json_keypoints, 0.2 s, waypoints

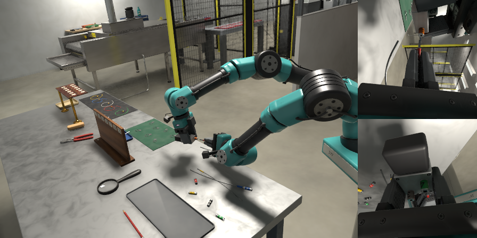R 774 -216 90, -21 13 -97, -58 -82 1, 44. L 697 -180 81, 52 -85 -11, -18 -24 95, 4. Camera 855 826 673, -4 -91 -42, -99 9 -11
{"right": {"points": [799.4, -231.5, 205.7, 792.3, -189.5, 89.1, 755.6, -241.7, 90.0]}, "left": {"points": [634.5, -77.9, 93.8, 694.3, -182.7, 92.2, 698.7, -177.0, 69.0]}}

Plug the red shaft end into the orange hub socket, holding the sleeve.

{"right": {"points": [800.3, -231.4, 205.8, 790.1, -193.7, 89.2, 759.5, -237.9, 90.0]}, "left": {"points": [635.2, -77.0, 89.8, 695.3, -181.3, 90.4, 697.9, -178.0, 70.8]}}
